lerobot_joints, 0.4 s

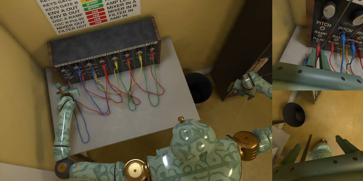R joints 74 85 -75 115 -127 94 -136, 414 -434 802, -1 -1 -100, -66 -75 1, 110. L joints 95 78 -83 91 84 -48 -146, 646 501 945, 77 0 -64, 0 -100 0, 12. Torso joints 218. Base. Camera 34 194 2227, 36 -3 -93, -23 -97 -6
{"right_j1.pos": 74.3, "right_j2.pos": 84.8, "right_j3.pos": -75.0, "right_j4.pos": 114.5, "right_j5.pos": -126.8, "right_j6.pos": 93.9, "right_j7.pos": -136.4, "right_grip.pos": 100, "left_j1.pos": 95.2, "left_j2.pos": 77.7, "left_j3.pos": -82.7, "left_j4.pos": 91.5, "left_j5.pos": 84.2, "left_j6.pos": -47.5, "left_j7.pos": -145.9, "left_grip.pos": 11, "t1.pos": 217.8, "forward.pos": 0.0, "left.pos": 0.0, "turn_left.pos": 0.0}

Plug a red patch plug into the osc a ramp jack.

{"right_j1.pos": 74.2, "right_j2.pos": 84.8, "right_j3.pos": -75.0, "right_j4.pos": 114.5, "right_j5.pos": -126.8, "right_j6.pos": 93.8, "right_j7.pos": -136.4, "right_grip.pos": 100, "left_j1.pos": 94.5, "left_j2.pos": 75.8, "left_j3.pos": -83.4, "left_j4.pos": 89.0, "left_j5.pos": 83.7, "left_j6.pos": -46.1, "left_j7.pos": -146.6, "left_grip.pos": 0, "t1.pos": 218.0, "forward.pos": 0.1, "left.pos": 0.0, "turn_left.pos": 0.0}
